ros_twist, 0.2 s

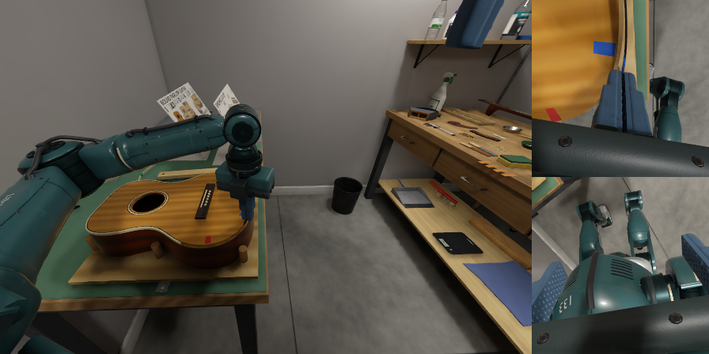R 272 -94 467, 0 0 -100, 0 -100 0, 110. L 427 172 128, -1 0 -100, 2 -100 0, 1. Base. Camera 114 27 459, 79 26 -56, 31 -95 0

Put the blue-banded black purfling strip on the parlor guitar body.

right_twist: {linear: {x: 0.000, y: 0.000, z: 0.000}, angular: {x: 0.00, y: 0.00, z: 0.00}}
right_gripper: {position: 0.110}
left_twist: {linear: {x: 0.000, y: -0.002, z: -0.004}, angular: {x: 0.03, y: 0.01, z: -0.04}}
left_gripper: {position: 0.000}
cmd_vel: {linear: {x: 0.000, y: 0.000}, angular: {z: 0.00}}
